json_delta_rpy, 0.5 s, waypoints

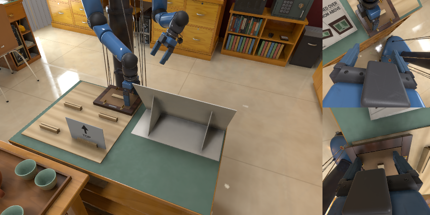R 499 -57 43, 1 0 -100, 79 -62 1, 94. L 415 108 222, 11 -55 -83, -98 -20 0, 94. Base. Camera 1388 -208 772, -70 26 -66, 30 95 5

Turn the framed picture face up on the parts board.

{"right": {"position": {"x": -17.9, "y": -30.1, "z": 16.6}, "rotation": {"roll": 0.3, "pitch": 0.5, "yaw": 0.1}, "grip": 0.57}, "left": {"position": {"x": 0.2, "y": -0.4, "z": 0.1}, "rotation": {"roll": -0.2, "pitch": 0.2, "yaw": 0.0}}, "base": {"forward": 0.1, "left": 0.2, "turn_left": 0.0}}
